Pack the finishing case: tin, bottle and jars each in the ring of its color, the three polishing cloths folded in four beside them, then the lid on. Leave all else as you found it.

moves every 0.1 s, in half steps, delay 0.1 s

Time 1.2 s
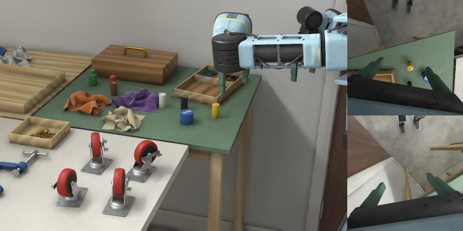C526 R618700742501600500430501429110e689670754 L551692699500600499430500429110e538633623

hold
L497490490500498500500
L495476474502496501500
L490460455503494503500
L486448440504492505500
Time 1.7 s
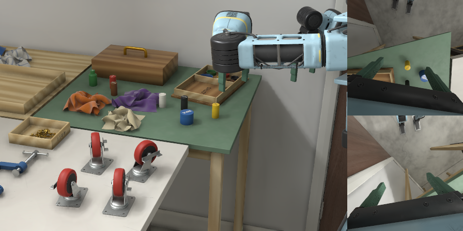C526 R618700742501600500430501429110e689670754 L550689695499600500432500427110e537632620

L484440434504490505500
L486438431503490503500
L485438429503490503500
L484438432504488505500
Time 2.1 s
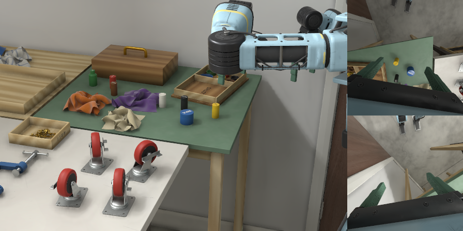C526 R618700742501600500430501429110e689670754 L546676680495600503437500422110e534626605

L484440432504488505500
L484440432503490503500e505468428
L486438431503490503500
L486438431504490505500
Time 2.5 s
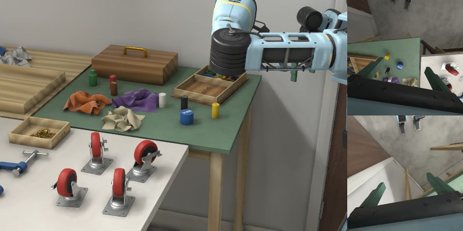C526 R618700742501600500430501429110e689670754 L543662665491599506444500417110e534620588

L488450441501492504500
L490462457501494502500
L494478477
L498492492500498500500
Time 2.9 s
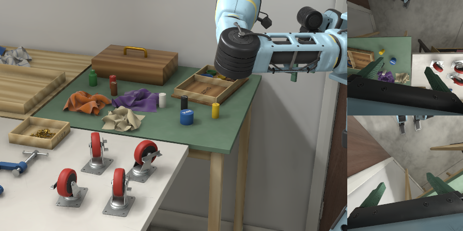C526 R618700742501600500430501429110e689670754 L540652654488599507449500414110e537616576

L499500498
hold
hold
B503503500
B509509500
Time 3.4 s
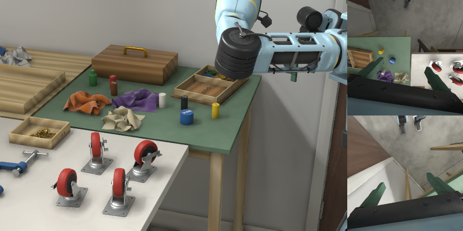C526 R618700742501600500430501429110e689670754 L540651653488599507449500414110e537616575

B518517500
B525524500
B528528500
B527527500
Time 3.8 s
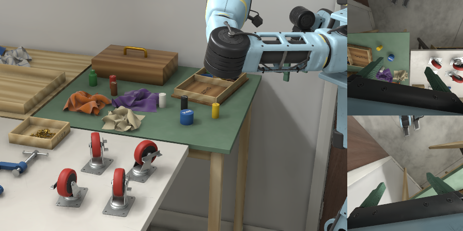C526 R609700742500600500430501429110e680670754 L531651653488599507449500414110e527616575

B523523500
B515515500
B507506500
hold
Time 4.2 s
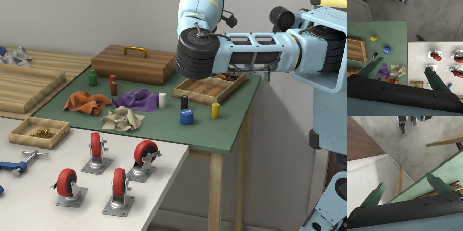C526 R593700742501600500430501429110e665670754 L515652653489599507449501414110e513616575

B499500500
B500501500
B502502500
B504503500
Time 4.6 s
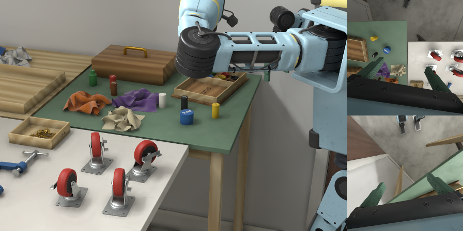C526 R594700742501600500430501429110e665670754 L516651653488599507449500414110e513616575

L499500502 B504504500
B504504500
B505505500
B505505500
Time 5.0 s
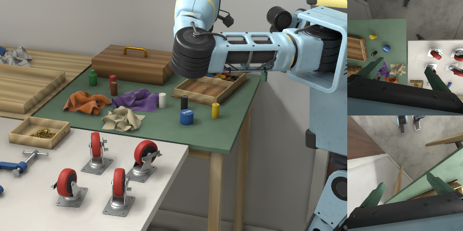C526 R591700742501600500430501429110e662670754 L514651653488599507449500414110e510616575

B506506500
B506506500
B506506500
B507506500
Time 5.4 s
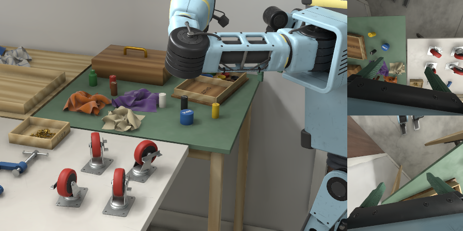C526 R588700742501600500430501429110e659670754 L510651653488599507449500414110e507616575

B507507500
B507507500
B507507500
B508507500
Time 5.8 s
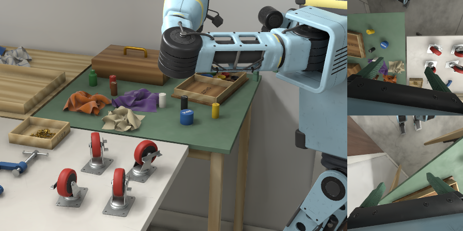C526 R584700742501600500430501429110e655670754 L506651653488599507449500414110e503616575

B508508500
B507508500
B507507500
B507507500
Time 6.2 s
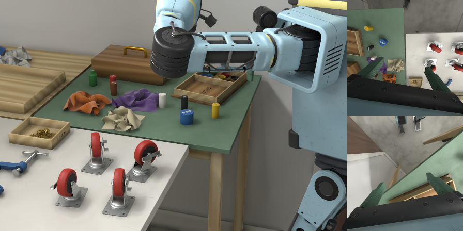C526 R579700742501600500430501429110e650670754 L501651653488599507449500414110e498616575

B507507500
B507507500
B507507500
B507506500
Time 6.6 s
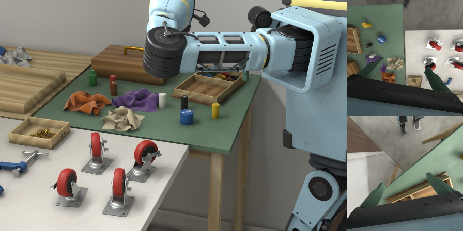C526 R574700742501600500430501429110e646670754 L497651653488599507449500414110e493616575

B506506500
B505505500
B505505500
B505504500
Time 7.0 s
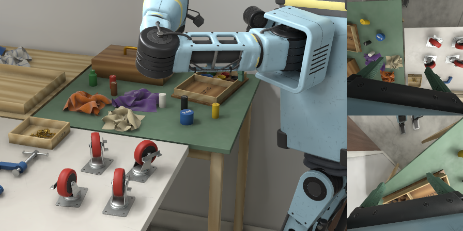C526 R571700742501600500430501429110e642670754 L493651653488599507449500414110e490616575

B504504500
B503504500
B503503500
B502502500
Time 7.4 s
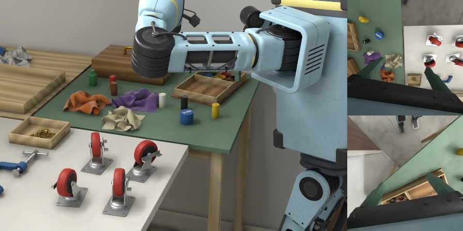C526 R568700742501600500430501429110e639670754 L490651653488599507449500414110e487616575

B501501500
hold
hold
hold
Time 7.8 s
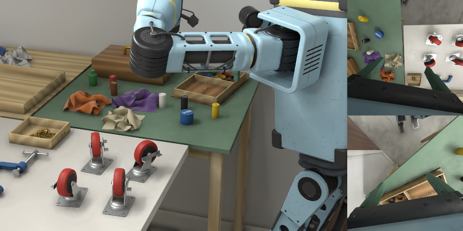C526 R567700742501600500430501429110e638670754 L489651653488599507449500414110e486616575

hold
hold
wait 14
R483500484500500500497e484492502
R464502466500498500490e464482504
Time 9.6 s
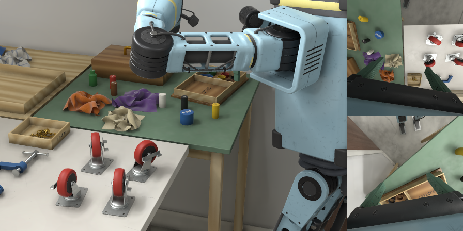C526 R567700742501600500430501429110e638670754 L489651653488599507449500414110e486616575

R445502451e445470503
R434504439500498500494e432460500
R428504435e423454498
R428506435500498500494e423456490
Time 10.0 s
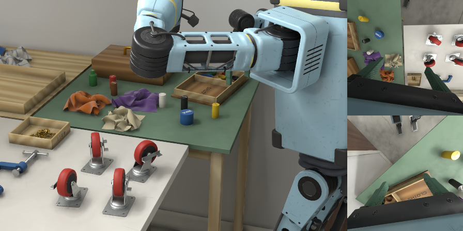C526 R556701732501600501431501428094e627664754 L489651653488599507449500414110e486616575

R429506436498496501500e424472473
R428504435499496502493e426488458
R430508434
R428506435501498502494
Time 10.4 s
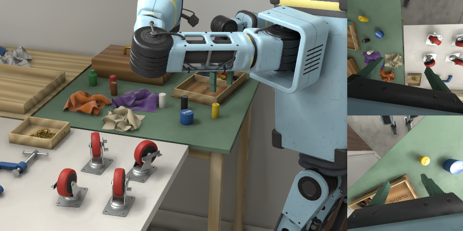C526 R540702718501600500432501427081e609657748 L489651653488599507449500414110e486616575

R427504437501496502500
R428506435500496500494
R428506435
R431506438499498502497
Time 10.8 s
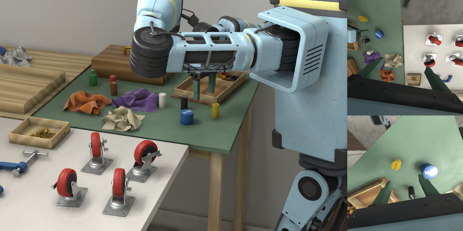C526 R524704703501600500434501425069e594656734 L489651653488599507449500414110e486616575

R445504451
R464502466501498502500
R481502484
R495502495
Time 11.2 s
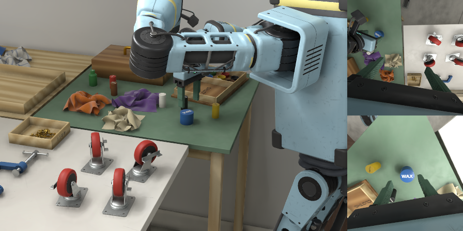C526 R512704692500600500435500424066e584652720 L489651653488599507449500414110e486616575

hold
hold
hold
hold
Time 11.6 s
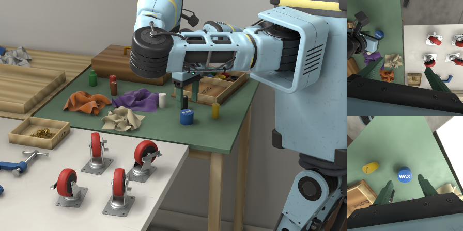C526 R512705691500600500435500424066e583652719 L489651653488599507449500414110e486616575

hold
R500502500
hold
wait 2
R500510500
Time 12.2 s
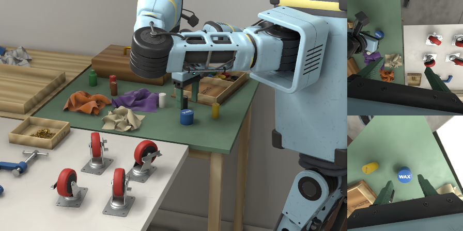C526 R512705691500600500435500424066e583652719 L489651653488599507449500414110e486616575

R501524502
R499536502
R499540502e503508495
R500534500
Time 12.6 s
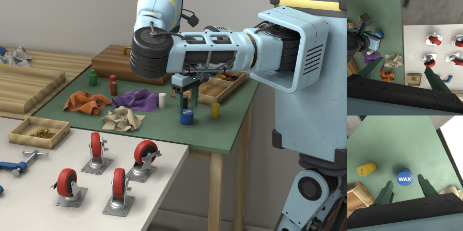C526 R512711692500600500435500424066e584654718 L489651653488599507449500414110e486616575

R501522502
R500512500
hold
hold
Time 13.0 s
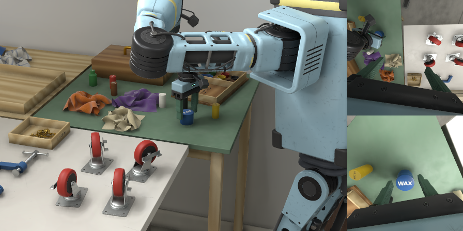C526 R512715692500600500435500424066e584655717 L489651653488599507449500414110e486616575

R500500500500500500470
hold
hold
hold
hold
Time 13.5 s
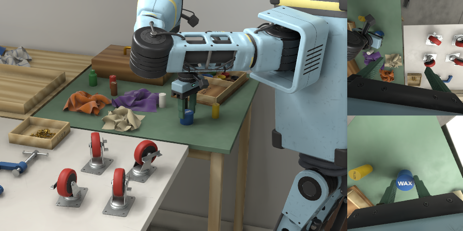C526 R512715692500600500435500424045e584655717 L489651653488599507449500414110e486616575

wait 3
R500476500
R501450502
R502426506
R504416514500502500500
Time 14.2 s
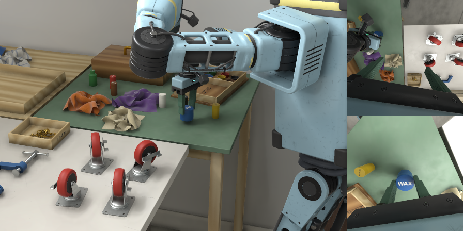C526 R512710692500600500435500424045e584653719 L489651653488599507449500414110e486616575

R509430541500508500500
R517458572499514498500
R522484589499516498500
R522494596500516500500e534494557
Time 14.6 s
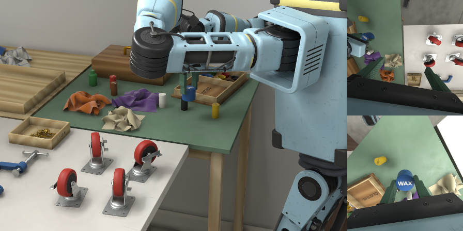C526 R514696701500600500430500428045e586649727 L489651653488599507449500414110e486616575

R520500598500516500500
R520500596500516500500
R522500596500516500500
R522500596500516500500
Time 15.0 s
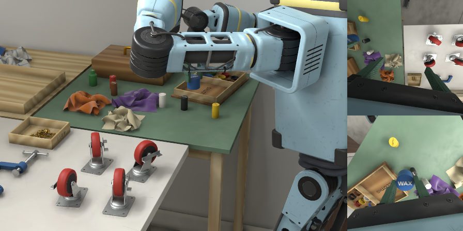C526 R518695722500600500422500437045e593648738 L489651653488599507449500414110e486616575

R522500596500516500500
R522500596500516500500
R522498596500516500500
R522498596502516499500
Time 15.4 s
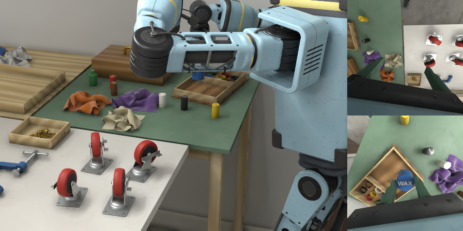C526 R523695744500600500415500447045e600647746 L489651653488599507449500414110e486616575

R522500596502516501500e519482524
R520500596501516502500e514478521
R522500596500516500500
R521506592500518500500
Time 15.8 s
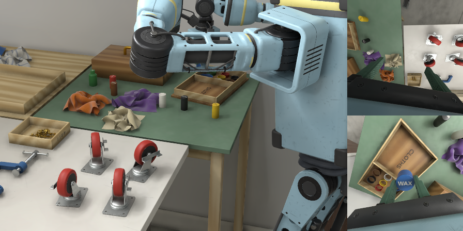C526 R528695765500600500409500458045e604643751 L489651653488599507449500414110e486616575

R517528578500516500500
R512552559502514499500
R505556532502510499500
R500546508
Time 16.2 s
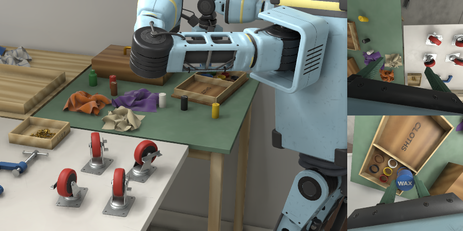C526 R532701782500600500405500470045e602642750 L490651653488599507449500414110e486616575

R498526499502502501500
hold
R500500500500500500500
hold
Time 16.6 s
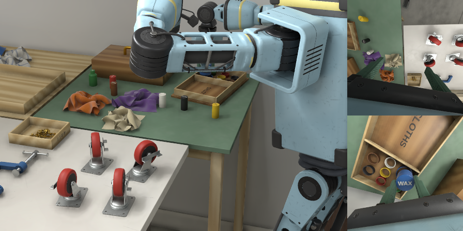C526 R532707784500600501404500472045e600644748 L489651653488599507449500414110e486616575

hold
R501504498
R504512499
R504522499
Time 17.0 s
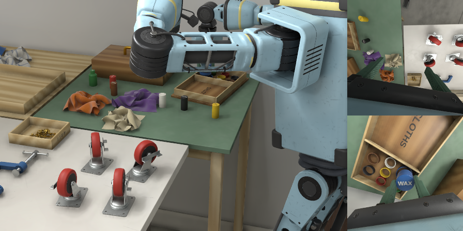C526 R532708783500600500404500472045e600644748 L489651653488599507449500414110e486616575

R502524499
R500520500
R498514501
R499508498
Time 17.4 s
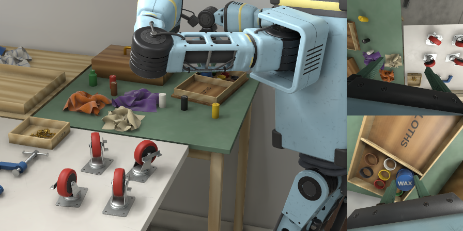C526 R533712783500600500404500472045e600646746 L489651653488599507449500414110e486616575

R500502500
hold
hold
R500502500500500500515
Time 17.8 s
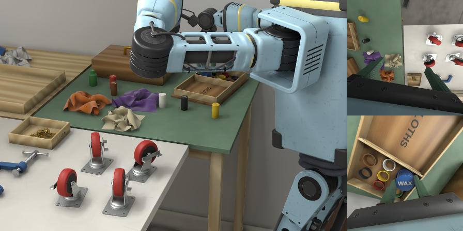C526 R533713783500600500404500472045e599646746 L489651653488599507449500414110e486616575

R500502500500500500508
hold
hold
hold
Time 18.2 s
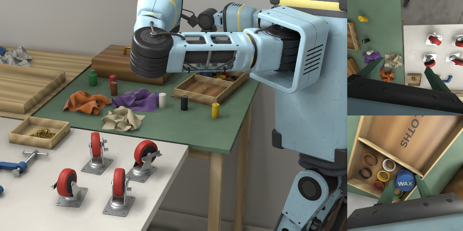C526 R533714783500600500404500472053e599646745 L489651653488599507449500414110e486616575

hold
R500476500
R501452498
R503438481500496500500
R504440455500494500503
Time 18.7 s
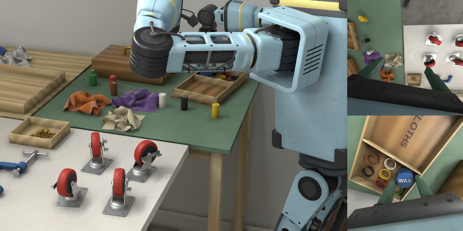C526 R533708783500600501404500472053e601645748 L489651653488599507449500414110e486616575

R504462431500490500500e536508525
R505488412498488499497e529518515
R504500401498486499500e522526504
R504502401500486500496e515526500
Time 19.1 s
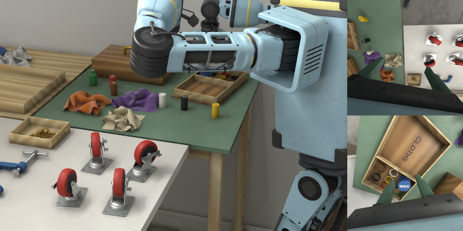C526 R534700769500600501406500465055e609647753 L490651653488599507449500414110e486616575

R505500403500486500500
R504502401498486499500
R504502401498486499500
R504502401499486498500
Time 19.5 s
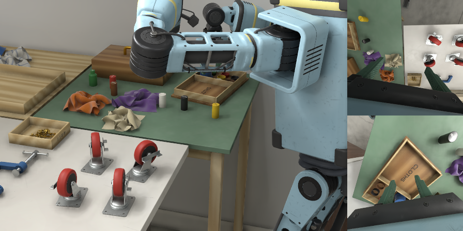C526 R535700747499600501410500455051e611652753 L490651653488599507449500414110e486616575

R505502403500486500503
R505500403500486500500
R505500403499486498495
R502500402498486499500e474508474
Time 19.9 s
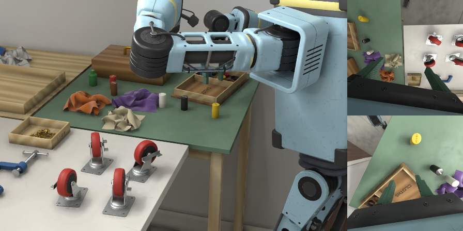C526 R536700726500600501416500446054e608656748 L489651653488599507449500414110e486616575

R503504404498486501500e474506474
R503512412500488500500e474494480
R503526443500492500500e484496488
R502532477
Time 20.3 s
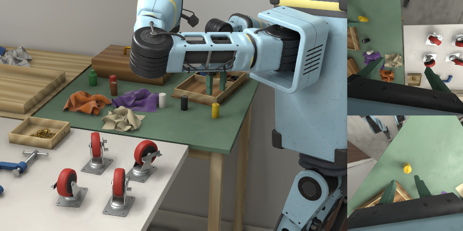C526 R536701705500600501422500438049e602657743 L489651653488599507449500414110e486616575

R501524496
hold
hold
hold
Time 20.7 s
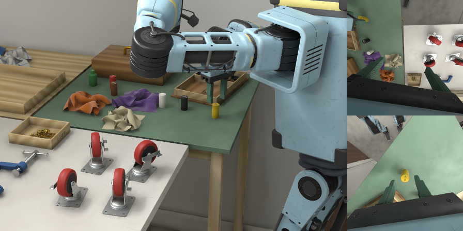C526 R536706702499600500423500437049e602658741 L489651653488599507449500414110e486616575

R501510502
R501520502
R500530500
R498534501
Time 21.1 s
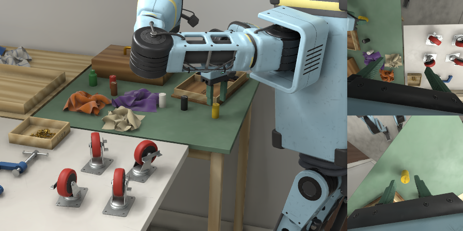C526 R537709702500600500423500437049e602659741 L489651653488599507449500414110e486616575

R498530501
R500520500
R500510500
hold
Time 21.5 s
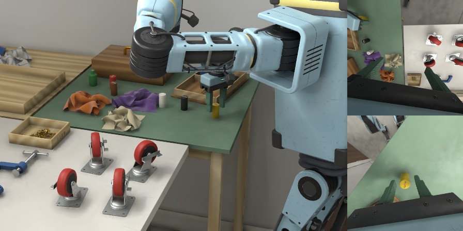C526 R536714702500600500423500437049e603662740 L489651653488599507449500414110e486616575

R500500500
hold
R500500500500500500466
hold
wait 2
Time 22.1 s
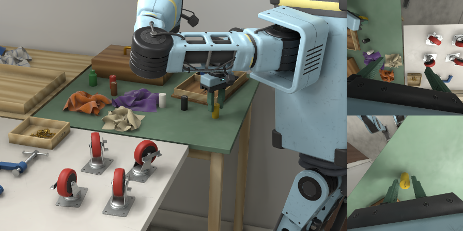C526 R536714702499600500423500437027e603662740 L489651653488599507449500414110e486616575

hold
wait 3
R500478500
R500454500
R502432508
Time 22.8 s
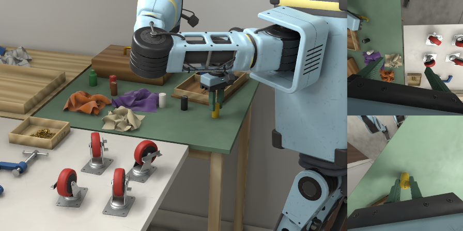C526 R536713702500600500423500437023e603662740 L489651653488599507449500414110e486616575

R503424520499502498500
R507444550499508498500e511468532
R512474575500510500500e529476540
R514492589500512500500
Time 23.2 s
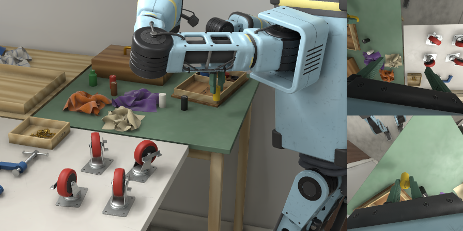C526 R537699708500600500421500439023e603655745 L489651653488599507449500414110e486616575

R513496592500512500500
R514500591500512500500
R513500592500512500500
R513500592502512499500
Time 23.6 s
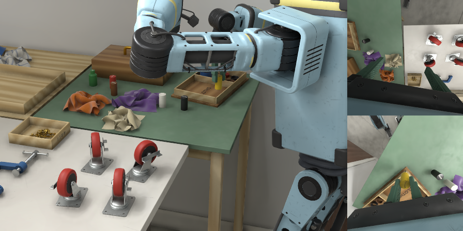C526 R540697728500600500416500446023e612653753 L489651653488599507449500414110e486616575

R514500591502512499500
R514500591500512500500
R512500590501512502500
R512498590501512502500
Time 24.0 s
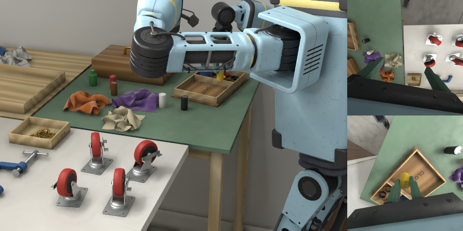C526 R543697748500600500411500454023e619651758 L489651653488599507449500414110e486616575

R513500592500512500500e517480516
R513500592500512500500
R514502589502512499500
R511516580502512499500
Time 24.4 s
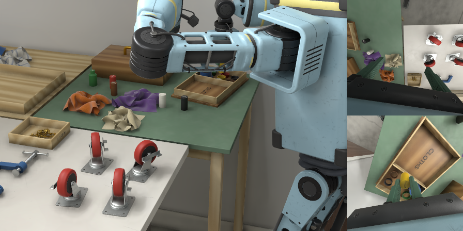C526 R546698768500600500407500463023e623647761 L489651653488599507449500414110e486616575

R510536568500512500500
R504544538501510502500
R501540512502506501500
R500522500502502499500
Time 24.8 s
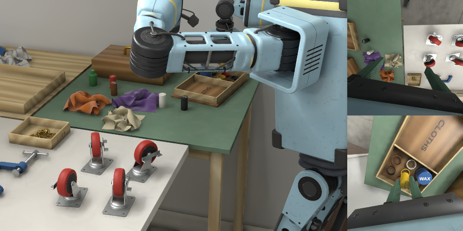C526 R548704783500600500404500471023e622648761 L489651653488599507449500414110e486616575

R499508498
hold
hold
R498506501
